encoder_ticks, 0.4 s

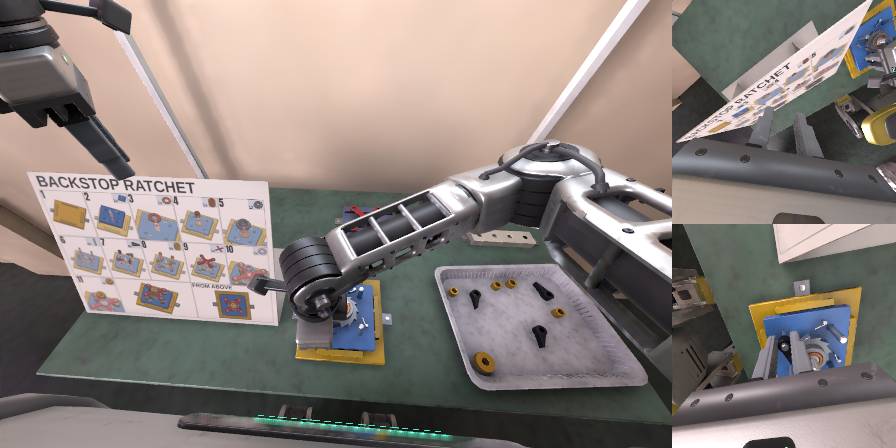R joints 79 4 -105 117 -107 81 21, 238 43 65, 1 1 -100, 100 7 1, 19. L joints 137 69 -113 117 114 -102 0, 345 304 331, 0 0 -100, -73 -68 0, 30. Torso joints 473. Base. Head 4 50. Camera 117 5 501, 64 4 -77, 7 -100 0
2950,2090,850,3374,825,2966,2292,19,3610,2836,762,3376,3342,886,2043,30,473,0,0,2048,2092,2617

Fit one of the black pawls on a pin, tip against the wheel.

2938,2089,836,3364,810,2957,2290,0,3610,2836,762,3376,3342,886,2043,30,473,0,0,2048,2090,2617
